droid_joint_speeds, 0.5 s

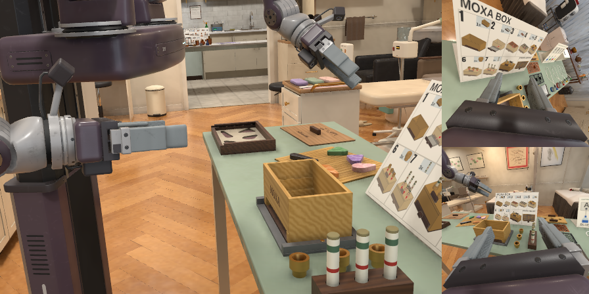R joints 102 69 14 115 -129 -75 159, 202 -338 279, 87 49 -7, 49 -86 13, 94. L joints -4 14 61 90 -43 -44 -130, 503 52 297, 63 -51 -58, -22 -84 50, 54. Torso joints 878. Base. Camera 361 -947 430, -13 95 -27, 99 12 -5

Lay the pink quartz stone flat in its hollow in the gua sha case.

[0.00, 0.00, 0.00, 0.00, 0.00, 0.00, 0.00, 0.00, 0.10, 0.47, -0.16, -0.39, 0.76, 0.46, 0.64, 0.43, 0.000, 0.000, 0.000, 0.000]
